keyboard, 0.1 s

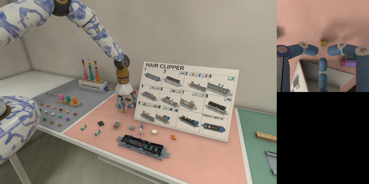R -80 434 701, 0 100 1, 51 -1 86, 21, tips 0 -19 133, 16 9 133, -16 9 133. Base. Camera 467, -1 44 90, 100 2 0

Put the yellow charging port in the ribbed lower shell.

> d1 f6 w1 x1
